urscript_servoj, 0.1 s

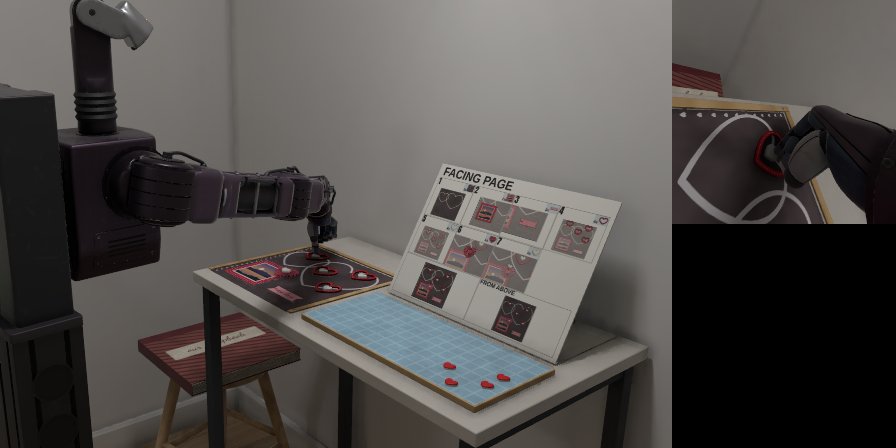R joints 78 -6 -92 36 78 -42 8, 649 122 18, 2 1 -100, 80 60 2, 0, tips 18 37 68, 15 41 105, 5 36 63, -9 34 55, -19 33 50. Torso joints 597. Base. Camera -481 -1122 564, 67 69 -27, 72 -69 1
servoj([1.3581, -0.1066, -1.5983, 0.6252, 1.3539, -0.7358, 0.1426])
rq_move(255)
set_thumb([0.018, 0.037, 0.068])
set_index([0.015, 0.041, 0.105])
set_middle([0.005, 0.036, 0.063])
set_ring([-0.009, 0.034, 0.055])
set_little([-0.019, 0.033, 0.050])
set_torso([0.597])
set_base([0.000, 0.000, 0.0000])

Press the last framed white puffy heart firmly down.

servoj([1.3508, -0.1151, -1.5941, 0.6051, 1.3582, -0.7299, 0.1269])
set_thumb([0.019, 0.038, 0.068])
set_index([0.014, 0.040, 0.105])
set_base([0.000, 0.000, -0.0001])
